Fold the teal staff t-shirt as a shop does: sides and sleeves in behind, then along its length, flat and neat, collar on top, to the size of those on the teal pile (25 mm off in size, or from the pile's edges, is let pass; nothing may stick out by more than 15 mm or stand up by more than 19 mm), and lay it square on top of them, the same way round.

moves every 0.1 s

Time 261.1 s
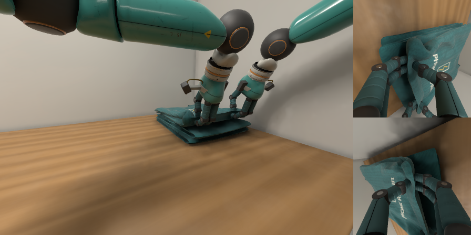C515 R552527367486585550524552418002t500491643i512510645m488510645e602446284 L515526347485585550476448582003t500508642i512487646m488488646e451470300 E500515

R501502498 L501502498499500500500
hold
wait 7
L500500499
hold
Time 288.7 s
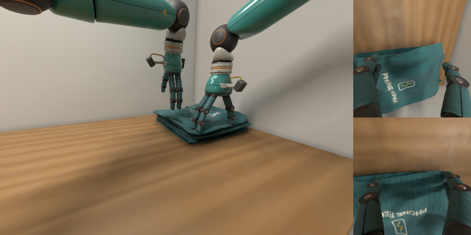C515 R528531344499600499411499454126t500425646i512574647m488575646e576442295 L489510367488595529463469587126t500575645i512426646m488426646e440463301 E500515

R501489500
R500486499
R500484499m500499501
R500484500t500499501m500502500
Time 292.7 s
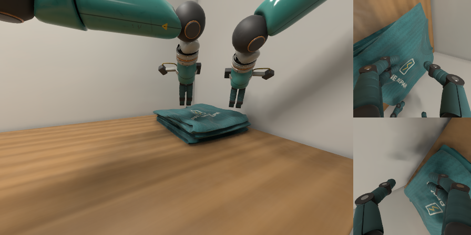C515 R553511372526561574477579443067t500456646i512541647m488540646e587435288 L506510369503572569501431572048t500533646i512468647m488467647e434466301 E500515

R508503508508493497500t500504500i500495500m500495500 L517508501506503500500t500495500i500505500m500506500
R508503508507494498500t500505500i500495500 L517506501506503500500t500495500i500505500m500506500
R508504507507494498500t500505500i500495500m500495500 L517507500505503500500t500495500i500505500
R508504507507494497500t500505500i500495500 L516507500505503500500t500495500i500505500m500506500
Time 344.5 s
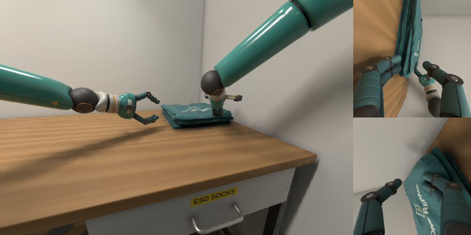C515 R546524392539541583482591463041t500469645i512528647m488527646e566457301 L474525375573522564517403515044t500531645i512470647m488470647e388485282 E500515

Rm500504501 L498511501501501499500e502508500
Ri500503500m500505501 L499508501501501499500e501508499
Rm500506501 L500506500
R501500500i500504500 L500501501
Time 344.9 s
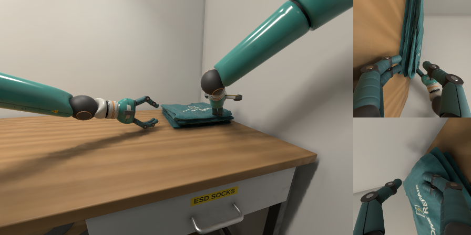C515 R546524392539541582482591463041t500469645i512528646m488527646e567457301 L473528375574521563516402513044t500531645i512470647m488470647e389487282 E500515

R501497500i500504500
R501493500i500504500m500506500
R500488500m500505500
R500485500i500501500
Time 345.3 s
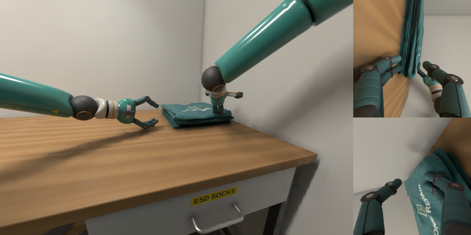C515 R546521392539541582482591463046t500469645i512532646m488533647e568454300 L473528375574521563516402513044t500531645i512470647m488470647e389487282 E500515

R500483500i500499500m500499500
R500484500i500498500m500497500
R500485500
R500491500m500497500
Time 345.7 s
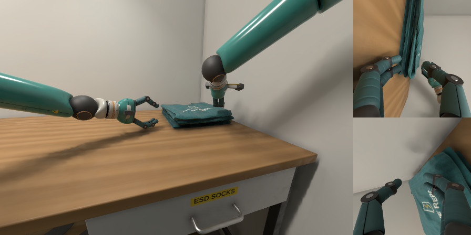C515 R546514392539541582482591463045t500469645i512531646m488532647e569450299 L473528375574521564516402513044t500531645i512470647m488470647e389487282 E500515

hold
Rm500499500
hold
Rt500499500m500501500 Lt500501500
R499499500 L500499500
R499498500t500497500i500502500m500502500 L500496500499499500500t500502500i500498500m500498500
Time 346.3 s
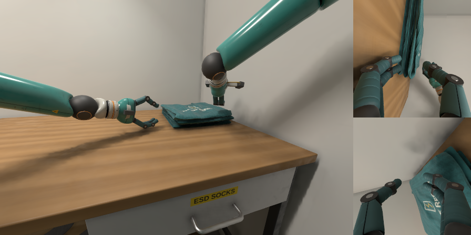C515 R546513392539541582482591463045t500469645i512530646m488531647e569450299 L473528375574521564516402514045t500532645i512470647m488470647e389487282 E500515

R499495500m500502500e500494498 L500493499499499501500t500502500
R499493500499499500500t500496500i500504500m500504500e500492498 L499490498499498502500t500504500i500496500m500496500
R499492499t500496500i500504500m500504500 L499487498498497502500i500496500
R499490499499499501500t500496500i500504500m500504500 L499485498498497502500t500504500i500496500m500496500
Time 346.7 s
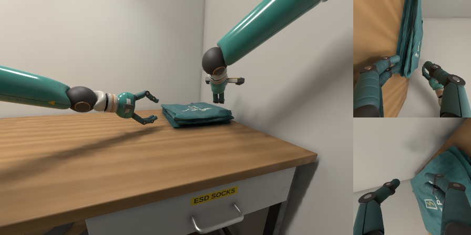C515 R546510392538542582483591462052t500465645i512534646m488534647e569447298 L473523374571524566518403517051t500535645i512466647m488466647e387485281 E500515

R498488500499499501500t500494500i500506500m500506500 L499482497498497502500t500504500i500495500m500495500
R498487500499499501500t500496500i500504500m500504500 L497481496497496503500t500504500
R497488499499498500500t500493500i500508500m500507500 L497481496497496503500t500506500i500494500m500494500
R497488499498498500500t500496500i500504500m500504500 L497481496497496503500t500504500i500496500m500496500
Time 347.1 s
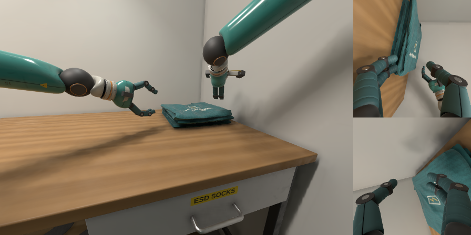C515 R544504392536543583483590460064t500459645i512540646m488540647e571444297 L472515373566530568521405522062t500540645i512461647m488461647e383482279 E500515

R497488499498498501500t500491500i500509500m500509500 L497481495497496503500t500509500i500491500m500491500
R497488499498498501500t500497500i500503500m500504500 L496481494496496503500t500503500i500496500m500496500
R496489499498498501500t500490500i500511500m500511500 L495483493496496504500t500510500i500489500m500489500e495484497
R496489500498498501500t500497500i500504500m500503500 L495483493496495504500t500504500i500496500m500496500e496483498
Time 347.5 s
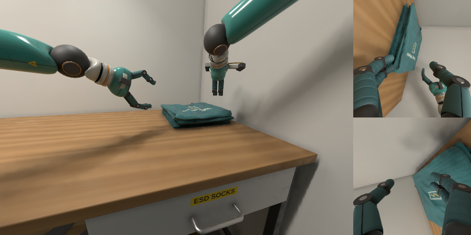C515 R543499392533546582483589457080t500451645i512548647m488548647e572441296 L470507370560537571524407528078t500548646i512453647m488453647e381478277 E500515

R497490500498498501500t500489500i500511500m500511500 L495485493496496503500t500511500i500489500m500489500e496485498
R497492499498498501500t500497500i500503500m500503500 L496487493496496503500t500504500i500497500m500497500
R496491500t500490500i500510500m500510500 L496487494497497503500t500511500i500489500m500490500
R497492500499499500500t500498500i500502500m500502499 L496488495497497502500t500502500i500498500m500498500
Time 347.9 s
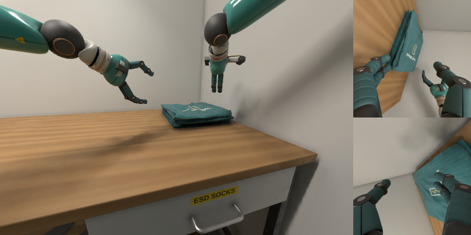C515 R541495392531548582483587455096t500443646i512556647m488556647e573438295 L468501367555544572526410535095t500557646i512445647m488445647e379472276 E500515

R498495500499499500500t500492500i500508500m500508499 L496491496497497502500t500509500i500491500m500491500
R498495500499499500500t500498500i500502500m500502500 L497493496498498502500t500502500i500498500m500498500
R499497500499499500500t500494500i500506500m500506500 L498496497t500506500i500494500m500494500
R499498500 L499497499
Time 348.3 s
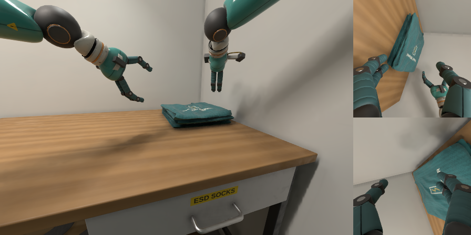C515 R541493392529550582483587453106t500438646i512561647m488561647e573437294 L466499366552546572527411538105t500562646i512439647m488440647e379469276 E500515

L500498500
L500499500
hold
hold
hold
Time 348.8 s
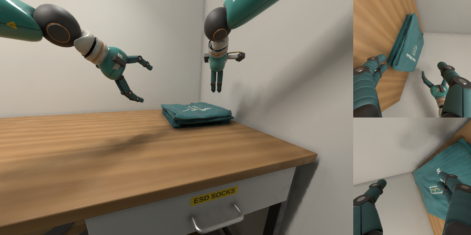C515 R540493392529550582484587453110t500436645i512563647m488563647e573436294 L466498366552546572527411538109t500564646i512438647m488438647e379469275 E500515

B492500500
B477501500
B461501500
L499496494500499500500 B450501500
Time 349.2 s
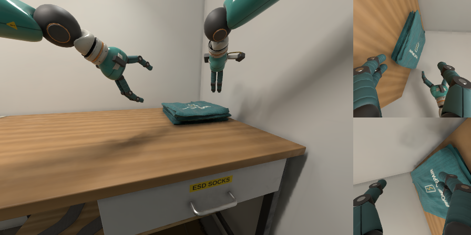C515 R541493392529550582484587453110t500436645i512563647m488563647e573436297 L466498366552547572527411538109t500564646i512438647m488438647e379469278 E500515

L500497496 B445502500
B446502500
B453501500
B465501501
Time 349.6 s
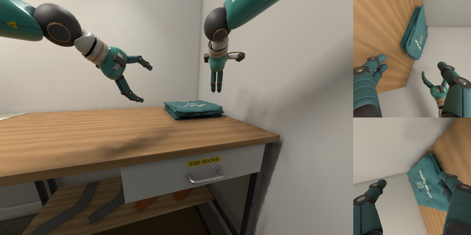C514 R540493391529549582484587453110t500436645i512563647m488563647e573437297 L466498366551547572527411538109t500564646i512438647m488438647e379469278 E500515

B480501500
hold
hold
L500502503
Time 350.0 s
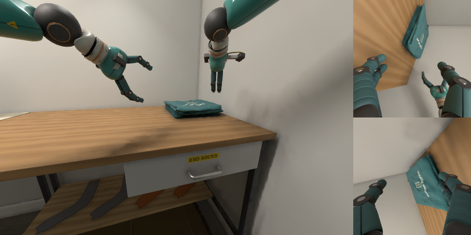C515 R541493392529550582484587453110t500436645i512563647m488563647e573436294 L466498366551547572527412539109t500564646i512438647m488438647e379469275 E500515

hold
hold
hold
hold
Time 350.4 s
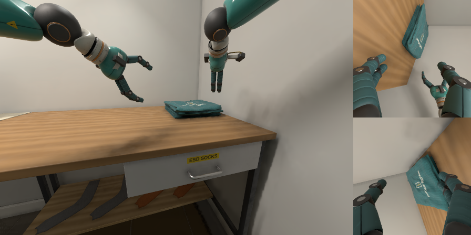C515 R541493392529550582484587453110t500436645i512563647m488563647e573436294 L466498366551547572527412538109t500564646i512438647m488438647e379469276 E500515

hold
hold
hold
hold
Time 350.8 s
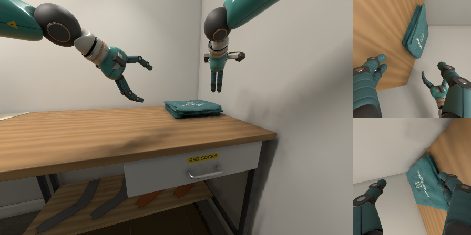C515 R540493392529550582484587453110t500436645i512563647m488563647e573436294 L466498366551547572527412538109t500564646i512438647m488438647e379469276 E500515

hold
hold
hold
hold
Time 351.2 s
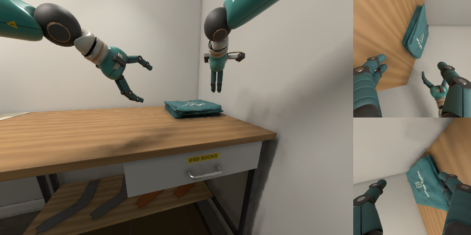C515 R540493392529550582484587453110t500436645i512563647m488563647e573436294 L466498366551547572527412538109t500564646i512438647m488438647e379469276 E500515

hold
hold
hold
hold
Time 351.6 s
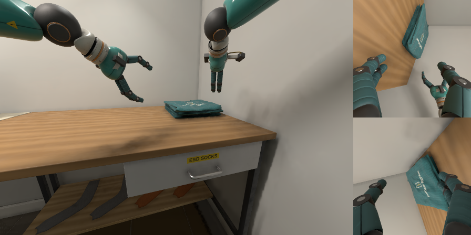C515 R540493392529550582484587453110t500436645i512563647m488563647e573436294 L466498366551547572527412538109t500564646i512438647m488438647e379469276 E500515

done
